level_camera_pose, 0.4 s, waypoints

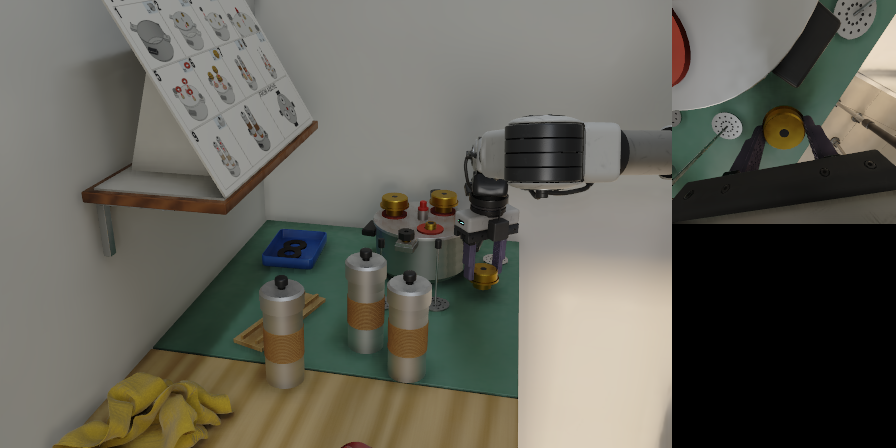R 272 579 1170, 0 100 1, 91 0 41, 52. Base. Camera 633, 0 38 92, 100 1 0
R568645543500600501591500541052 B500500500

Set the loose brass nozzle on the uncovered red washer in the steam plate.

R566614545500600501562499578043
